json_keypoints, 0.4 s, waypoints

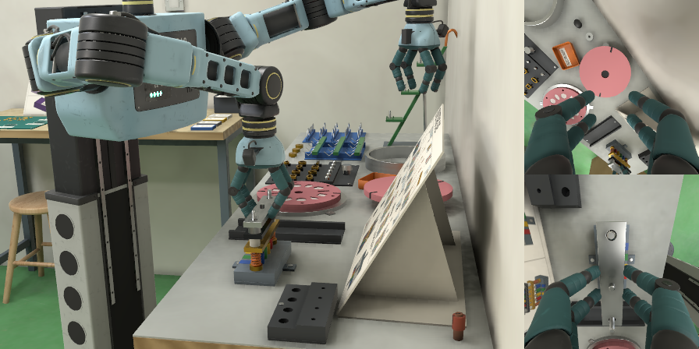R 369 -58 934, 0 0 -100, -94 -35 0, 25, tips 19 -21 130, 19 21 131, -19 21 130, -19 -21 130. L 484 402 1101, 0 0 -100, 94 -34 0, 44, tips 18 30 131, 19 -30 131, -19 -30 131, -19 30 131. Base. Camera 1009 -1029 1302, -53 81 -25, 84 54 -4
{"right": {"points": [368.2, -57.7, 1054.2, 389.9, -50.1, 934.3, 347.2, -65.8, 934.2], "thumb": [18.5, -20.6, 130.1], "index": [18.6, 21.1, 130.7], "middle": [-18.6, 21.1, 130.3], "ring": [-18.6, -20.7, 130.4]}, "left": {"points": [483.5, 401.8, 1220.9, 513.6, 390.8, 1100.9, 453.5, 412.7, 1100.9], "thumb": [18.4, 30.0, 130.9], "index": [18.6, -30.2, 130.7], "middle": [-18.6, -29.9, 130.7], "ring": [-18.6, 30.1, 131.2]}, "base": [0.0, 0.0, 0.000]}

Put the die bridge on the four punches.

{"right": {"points": [367.8, -57.5, 1061.8, 387.7, -50.5, 941.8, 348.6, -64.9, 941.7], "thumb": [18.5, -21.7, 130.1], "index": [18.6, 22.2, 130.7], "middle": [-18.6, 22.2, 130.3], "ring": [-18.6, -21.8, 130.4]}, "left": {"points": [478.9, 426.1, 1194.1, 504.0, 419.6, 1074.1, 453.6, 432.3, 1074.1], "thumb": [18.4, 25.0, 130.9], "index": [18.6, -25.5, 130.8], "middle": [-18.6, -25.9, 130.7], "ring": [-18.6, 25.1, 131.2]}, "base": [-0.1, -0.1, 0.000]}
